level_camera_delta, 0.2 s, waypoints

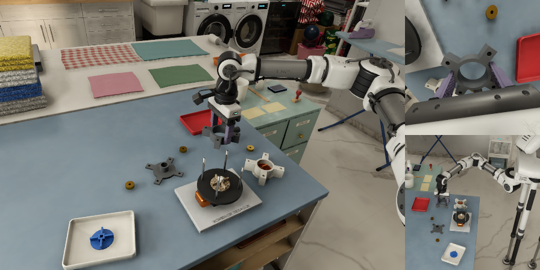R 93 489 671, 1 100 -1, -49 1 87, 69. Base. Camera 582, 4 60 80, 100 -7 0

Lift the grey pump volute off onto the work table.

R500549504500500500490 B500500500
